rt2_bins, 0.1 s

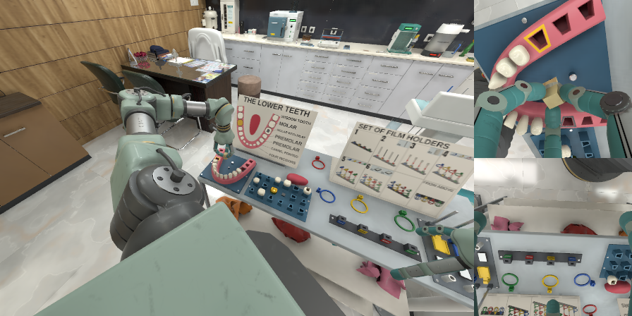R 436 -119 256, 0 0 -100, 0 100 0, 142, tips 0 -82 147, 71 41 147, -71 41 147. L 351 558 94, 0 0 -100, 77 63 0, 18, tips 0 17 146, 16 -8 146, -15 -9 147. Base. Head 54 46. Camera 72 68 646, 40 56 -72, 81 -58 0

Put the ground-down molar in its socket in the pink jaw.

0 128 128 128 128 128 128 0 128 128 128 128 128 128 128 128 128 125 133 122 128 128 128 249 128 128 128 128 128 128 128 128 128 128 128 128 128 128
